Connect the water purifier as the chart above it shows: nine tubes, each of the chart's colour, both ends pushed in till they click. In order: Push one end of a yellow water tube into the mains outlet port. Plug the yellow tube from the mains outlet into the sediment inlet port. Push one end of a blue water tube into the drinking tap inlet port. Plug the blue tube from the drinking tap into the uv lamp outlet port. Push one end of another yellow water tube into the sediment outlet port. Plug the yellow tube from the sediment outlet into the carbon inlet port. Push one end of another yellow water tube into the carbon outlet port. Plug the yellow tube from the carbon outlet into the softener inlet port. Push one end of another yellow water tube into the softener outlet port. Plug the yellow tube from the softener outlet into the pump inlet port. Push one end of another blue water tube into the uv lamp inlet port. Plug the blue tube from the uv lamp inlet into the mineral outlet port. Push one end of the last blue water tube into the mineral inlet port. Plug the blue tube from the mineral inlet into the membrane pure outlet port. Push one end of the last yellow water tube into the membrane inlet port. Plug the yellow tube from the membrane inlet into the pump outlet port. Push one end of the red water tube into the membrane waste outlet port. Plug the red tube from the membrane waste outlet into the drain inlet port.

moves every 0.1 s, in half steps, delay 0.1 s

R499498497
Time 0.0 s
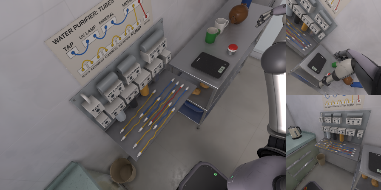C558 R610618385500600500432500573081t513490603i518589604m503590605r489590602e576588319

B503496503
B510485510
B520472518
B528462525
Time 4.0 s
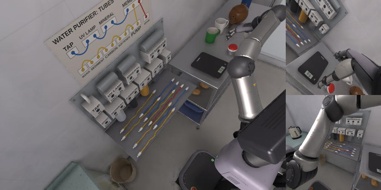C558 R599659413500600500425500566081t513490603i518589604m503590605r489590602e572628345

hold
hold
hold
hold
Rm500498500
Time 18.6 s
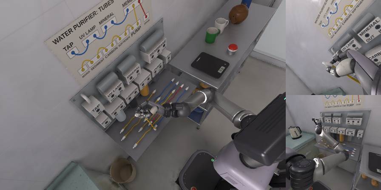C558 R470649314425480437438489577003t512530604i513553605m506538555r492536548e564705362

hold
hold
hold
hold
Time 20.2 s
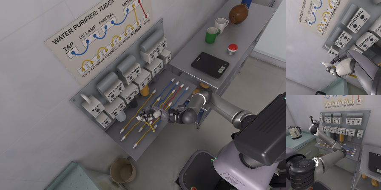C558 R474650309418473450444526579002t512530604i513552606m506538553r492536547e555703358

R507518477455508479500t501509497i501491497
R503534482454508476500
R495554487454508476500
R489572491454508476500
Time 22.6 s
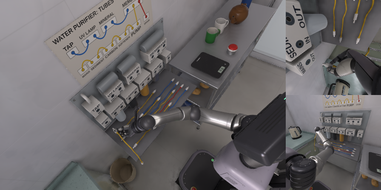C558 R430697315400497494497600493001t511531604i513552605m506538553r492536547e537705338

R478486521t502507498i501490497
R489492511
hold
hold
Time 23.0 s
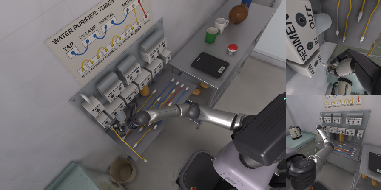C558 R426696319400498495499599489002t511530604i513552605m506538553r491537546e536701338

hold
R501498498
hold
hold
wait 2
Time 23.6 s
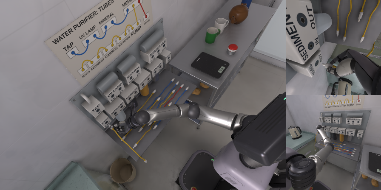C558 R426696319400498495499599489002t511530604i513552605m506538552r492537546e536701338

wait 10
R491498505
R484496513e494482498
R478496517e492472499
R482496516e495472502
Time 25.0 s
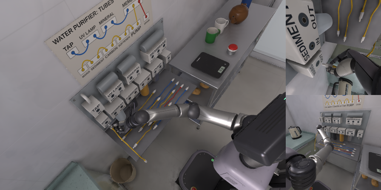C558 R425695320400498495499599489002t511530604i513552605m506538552r492537546e535699338

R488494514503498503500
R494492510505496504500
R496492509508496508500
R500492506508496508500
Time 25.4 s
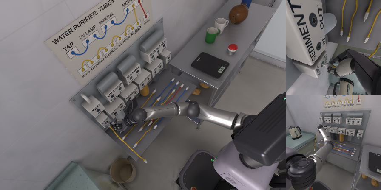C558 R423695322400497493497600491002t511530604i513552605m506538552r492537546e535697339

Rt503511497i502488497
Rt503513496i502486496
Rt503514495i503484494
Rt502514494i503481492
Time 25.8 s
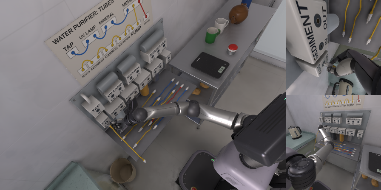C558 R423694323401494492495600494001t512532604i513553606m506538552r492537546e535697339

Rt503516493i504479491
Rt503517493i504479491
R499496502
Rt503518493i502480492
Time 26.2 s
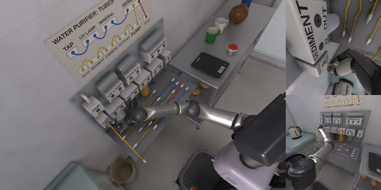C558 R423694323401494492495600494001t512532604i515552605m506538552r492537546e535697339

hold
R496494505t505527486i505471485r500499501
R492492508t505531482i507467481
R488492512t505532482
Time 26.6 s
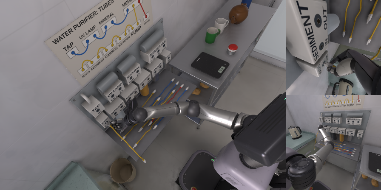C558 R422694323401494492495600494000t512532604i513552605m506538552r492536547e535697339

R485492515
R484490517i507466481
R483490519501500503500
R481490520
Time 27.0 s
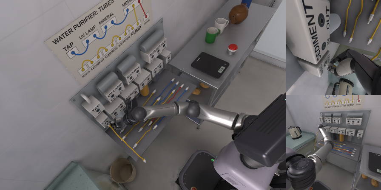C558 R421694324401495491495600493000t510534603i513554606m506538552r492536547e534695338

R483490519t508528484i508464480r500501500
R485490515e493480497
R488490512e497478503
R492492508
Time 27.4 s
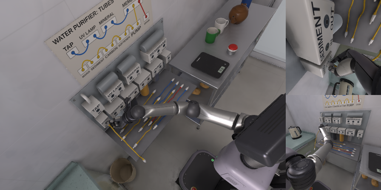C558 R420693325401495491495600494000t509535602i512555606m506538552r492537547e534694338

R500496500
R503498497
R505500493
Rt507528484
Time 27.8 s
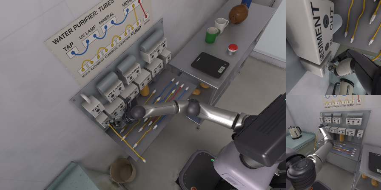C558 R421693325401494491495600494000t511535603i512555606m506538552r492537547e535694340

hold
Rt505526486i507468484
Rt504519491i505475489r500500499
Rt502513495i503482494m500501499
hold
Rt501510496i502487496m499500500
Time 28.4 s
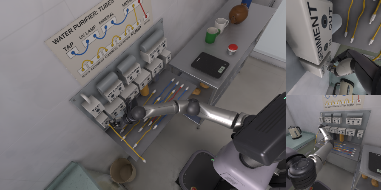C558 R421693324401494491494600494001t511533603i512555606m505538552r492537546e535694340

Rt501503499i501496499m500499501
R501496498t500499500i500501500
R501498498t500498500i500502500
R509498499t500497500i500502500
R535498504t500495500i500503499r500500501
R570500508t501490501i500506499m500499504r500499504
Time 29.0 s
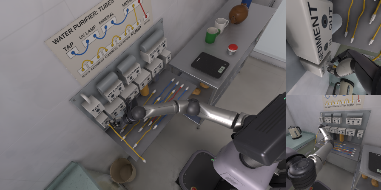C558 R421693324401494491494600494005t511530603i513558606m506537553r492537546e536694341

R604502505498502499500t501491501i500504499m500498506r500497505
R626508494493506495500t501493501i500499500m500499506r500498505
R634518476486510492500t501496500m500500505r500499505e576550558
R631530457477516488500t501498500m500501504r500500504e564554538
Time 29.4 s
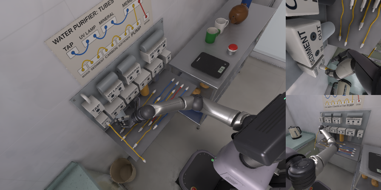C558 R437694325400494493495600492015t512521604i513561605m506536559r492534552e547701352

R616540445469522485500i500499500
R599544440466526483500
R585548436462528482500
R577548435460528481500
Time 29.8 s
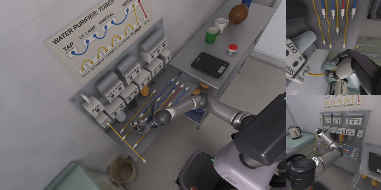C558 R456700317400502505501597476015t512520604i513559605m506537562r492534555e554709355

R575550436460530481500e506550476
R572548437462530482500e503552471
R567548437462530482500
R560548440462528482500
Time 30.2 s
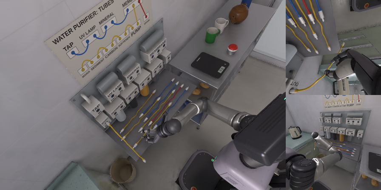C558 R468709308403515520505589455016t512520604i513559605m506537562r492534555e555717351

R548546447460528481500
R535546452460528481500
R524544458460528481500
R514546462462528482500
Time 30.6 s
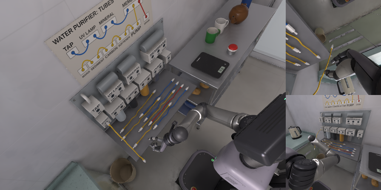C558 R476717300410531530505577436016t512520604i513559605m506537562r492534555e555724345

R507544468462528482500
R502544468462528482500
R502544470462528482500
R500544470462528482500
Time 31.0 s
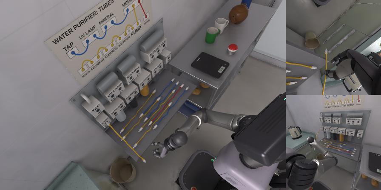C558 R478725295419547535500561420016t512520604i513559605m506537562r492534555e555730339

R499544471462528482500
R499544471462528482500
R498546473461528484500e515536454
R496546474459530483500
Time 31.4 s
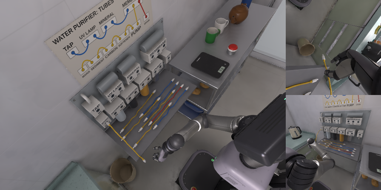C558 R478733290430562536492543410016t512520604i513559605m506537562r492534555e557735332

R488548478459530483500
R477552482462528482500
R462556488462528482500
R452556495466526483500
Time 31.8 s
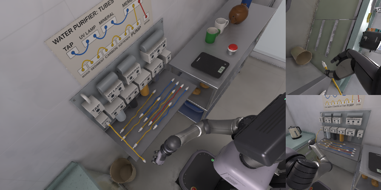C558 R476742287443576531480523405016t512520604i513559605m506537562r492534555e558740325

R461540499474518489500
R478522500
hold
hold
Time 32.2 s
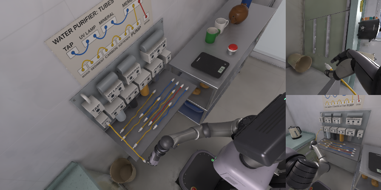C558 R471748286451583525472512405016t512520604i513559605m506537562r492534555e558741322

hold
R487506499485500500500
R477512499469500502500
R466518499454500500500e506502502
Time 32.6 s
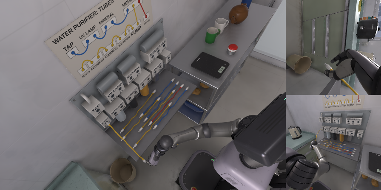C558 R469749286451585519472505404016t512520604i513559605m506537562r492534555e558741322

R461522499452500501500e501494518
R456522501456500501500e493484527
R455522505464500502500e487482525
R466514503e487486516
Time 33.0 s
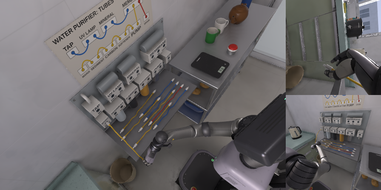C558 R463753285451587497472481406016t512520604i513559605m506537562r492534555e557739325

Re492492508
hold
hold
hold
Rt500504500i500496500
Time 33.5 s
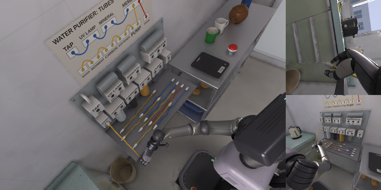C558 R460754285450586494472477407016t512520604i513559605m506537562r492534555e556738326

Ri500495500
Rt500504500i500495500
Rt500504500i500495500
Ri500495500
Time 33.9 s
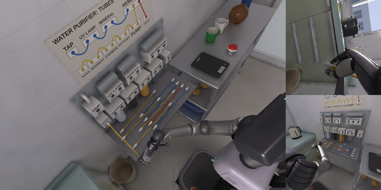C558 R460754285450586494472477407008t513524604i513554606m506537562r492534555e556738326

Rt500503500i501494500
Rt500504500i501494500
Rt500501500i500498500
Rt501506498i501494497
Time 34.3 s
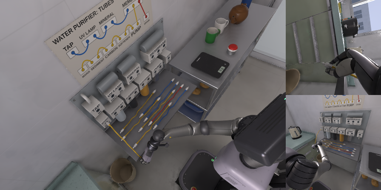C558 R460754285450586494472477407005t513526605i513550606m506537562r492534555e556738326

Rt501511496i502489495m500500497r500500498
Rt501514495i502486494
Ri502487495r500500498
Rm500500497r500500498
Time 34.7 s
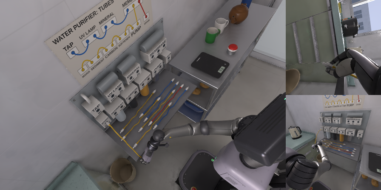C558 R460754285450586494472477407003t513528604i513548605m506537559r492534553e556738326

Rr500500498
Rm500500497r500500498
hold
Rm500500497r500500498
R504482500504498502500e498492516
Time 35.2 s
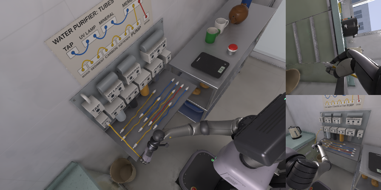C558 R460754285450586494472477407002t513528604i513549605m506537555r492534550e556738326

R512452498512494507500e493478538
R520426504523488512500m500501498r500501498
R524412514530482517500
R526416526535478519500
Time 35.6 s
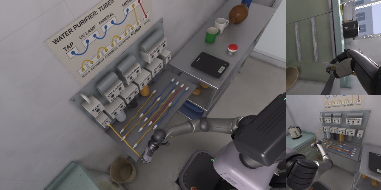C558 R463744286445584499478485404003t513528604i513549605m506538553r492535548e555734332

R525426539539478521500
R524438547541478521500t501508498i502491497r500501499
R521448552541478521500t501504499i501494498
R520454556540476519500m500500501
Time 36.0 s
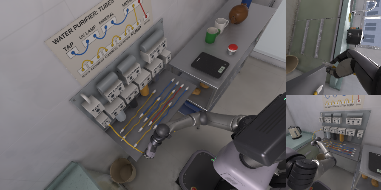C558 R466733293435575509491505401004t513527604i514549605m506538553r492536547e555728340

R519456558540476519500r500500501
R520458560540476519500m500499502
R521458559541476521500
R519458558541478521500
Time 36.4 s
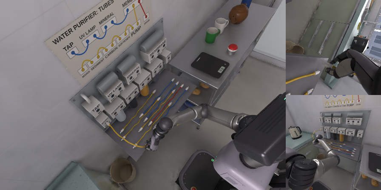C558 R469726304425565516503527404004t513526604i513549605m506537554r492536548e557723348

R517458557541478521500e523472538
R514458556541478521500e521474533
R507460551539476521500
R499460545541476521500
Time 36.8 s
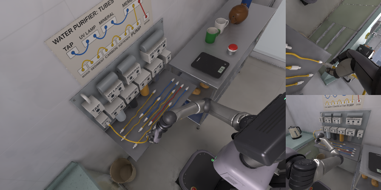C558 R471719313416550519510548413004t513526604i513548605m506537555r492536548e561718354

R488462538541476521500
R480462533541478521500
R473464528541478521500
R468464524539478521500
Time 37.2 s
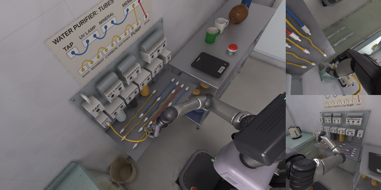C558 R468712319408535517513568428004t513526604i513548605m506537555r492536548e561713358

R465464522541478521500
R463464521541478521500
R463464521541478521500
R463464521541476521500
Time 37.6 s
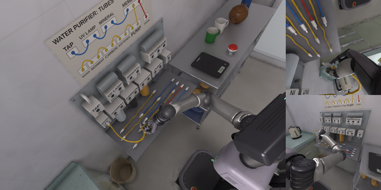C558 R462706323403521511512584447004t513526604i513548605m506537555r492536548e559708359

R463464521541476521500e490480502
R458464522541476521500
R452464521541478521500
R440466520538478523500
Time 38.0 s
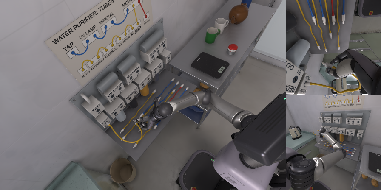C558 R455700326400507501507595469004t513526604i513548605m506537555r492536548e557704359

R424468522538478523500
R416474525535480519500
R419482529527486513500t500507498i501493498
R438488524516492509500t500509498i501491498m499501499
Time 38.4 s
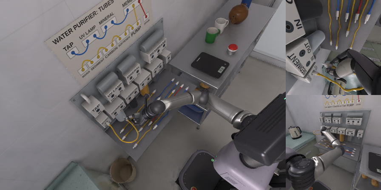C558 R442695330401497490498599488004t513526604i513548605m506537555r492536548e551699357

R463494515t501510497i502490497r500500499
R485496505503498503500t502512497i502488496
R497498501t501508498i501492497m500500499
Rt501507499i500494498
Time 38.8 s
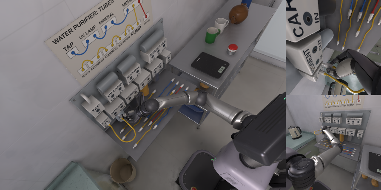C558 R438695332401495488496600492004t512527604i513548605m505538553r492536547e549698355

Ri501494498m500500501r500500501
hold
Ri501493498
hold
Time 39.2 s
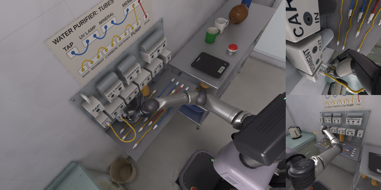C558 R438695332401495488496600492004t512526605i513548605m505538554r492536548e549698355

R498500499
R492502503
R484504508
R480502511
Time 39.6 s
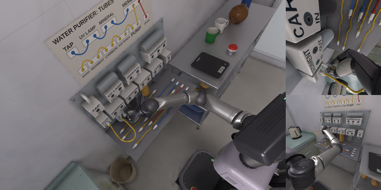C558 R437695333401495488496600492004t512526605i513548606m505538554r492536548e548698355

R479500513
R485498511
R491496507502502501500
R495494502504502502500
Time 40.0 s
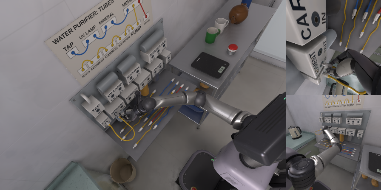C558 R434696335401495488496600492004t511527605i513548605m505538554r492536548e547697353

R497494503
R499494502503502503500
Rt502509498i501492498
Rt502510497i502490497
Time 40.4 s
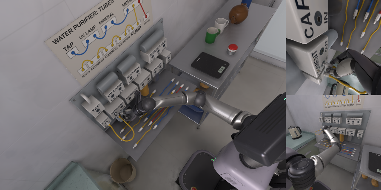C558 R433695335401494488495600493003t511528605i513549606m505538554r492536548e547696353

Rt502511497i502488496m500500499r500500499
Rt502513496i502486495
Rt502514495i502484494
Rt502515495i503483494m500500499
